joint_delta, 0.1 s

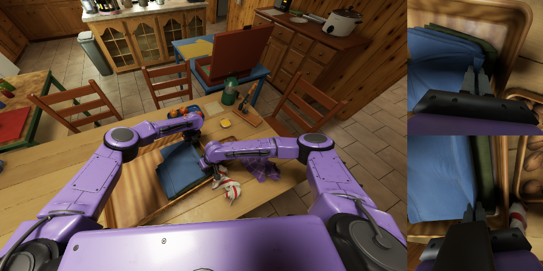R joints 69 32 75 106 -96 -70 75, 391 -27 69, 2 21 -98, 43 -88 -18, 9. L joints 78 3 67 53 -67 -87 -75, 557 54 69, -2 19 -98, 43 -89 -18, 10. Torso joints 838. Base. Camera 122 -4 782, 57 -4 -82, -6 -100 0

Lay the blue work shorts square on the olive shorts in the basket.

R502494494498496490512492 L500510500514489519499496
